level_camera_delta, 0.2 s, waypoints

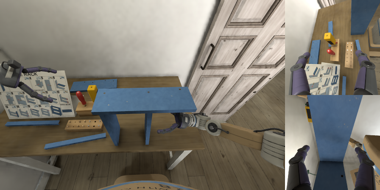R 73 462 277, -97 -26 -3, 3 0 -100, 126, tips 0 -72 146, 0 71 147. L -394 344 363, 57 74 35, 17 31 -94, 126, tips 0 72 146, 0 -71 147. Base. Camera 670, 0 75 66, 100 0 0

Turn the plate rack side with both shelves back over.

R500500501500500499500t500500500i500499500 L521513489525530498500t500500500i500500500 B500500501
